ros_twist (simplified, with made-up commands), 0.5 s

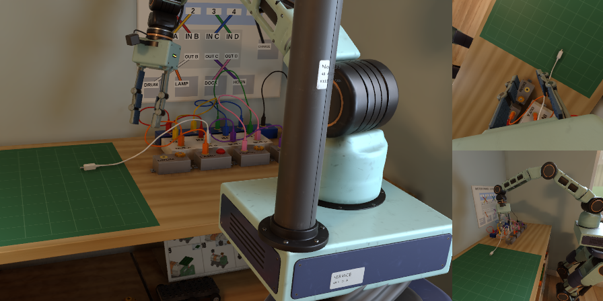R 590 162 144, -23 22 -95, 72 70 -1, 46. Base. Camera -597 453 501, 87 -37 -34, -37 -93 6

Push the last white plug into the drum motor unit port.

twist: {linear: {x: 0.087, y: 0.096, z: -0.005}, angular: {x: 0.33, y: 0.22, z: -0.59}}
gripper: {position: 0.046}
cmd_vel: {linear: {x: 0.000, y: 0.000}, angular: {z: 0.000}}
